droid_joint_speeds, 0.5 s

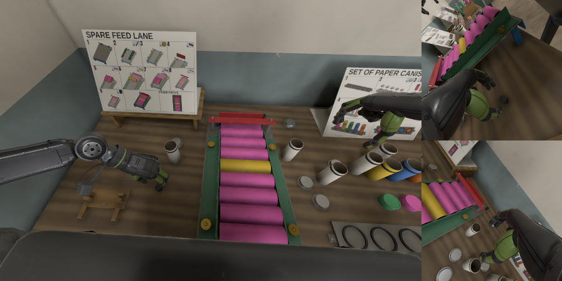R joints 126 97 -105 127 95 -72 8, 362 -350 293, 0 0 -100, 91 41 0, 70, tips 15 4 124, 24 89 125, 6 90 125, -10 40 66, -21 39 59. L joints 62 79 -89 128 100 -46 -55, 277 214 77, -1 0 -100, 0 100 0, 48, tips 15 -15 124, 24 -78 126, 6 -78 125, -10 -40 66, -21 -39 59. Torso joints 468. Base. Head 3 55. Camera 93 3 606, 57 3 -82, 5 -100 0

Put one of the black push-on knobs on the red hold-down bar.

[-0.06, 0.01, 0.02, 0.01, -0.02, 0.04, -0.01, 0.26, 0.000, 0.000, 0.000, 0.000, 0.000, 0.000, 0.000, 0.000, 0.000, 0.000, 0.000, 0.000, 0.000, 0.000, 0.000, -0.10, -0.08, -0.09, -0.10, -0.08, 0.13, -0.06, 0.66, 0.000, -0.014, 0.000, 0.000, 0.022, 0.000, -0.001, 0.018, 0.000, 0.000, 0.000, 0.000, 0.000, 0.000, 0.000, 0.011, 0.000, 0.000, 0.000, 0.00, 0.00]
